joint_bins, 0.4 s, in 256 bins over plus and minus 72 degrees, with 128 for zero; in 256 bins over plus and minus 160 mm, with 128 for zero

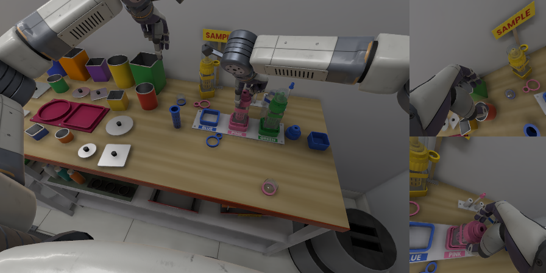R joints 101 10 -104 85 66 -86 102, 615 1 134, 0 -1 -100, 91 -42 0, 57, tips 15 11 124, 24 82 125, 6 83 125, -10 40 66, -21 39 60. L joints 88 48 -68 91 60 -87 48, 650 279 243, 0 0 -100, -99 -17 0, 48, tips 15 -15 124, 24 -78 125, 6 -79 125, -10 -40 66, -21 -39 59. Torso joints 645. Base. Camera 124 17 530, 60 14 -79, 23 -97 0

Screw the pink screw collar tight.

124 149 132 137 137 175 46 149 128 128 128 128 128 128 128 128 128 128 128 128 128 128 128 128 128 128 128 128 128 128 128 128 128 128 128 128 128 128 128 128 128 128 128 128 128 128 128 128 128 128
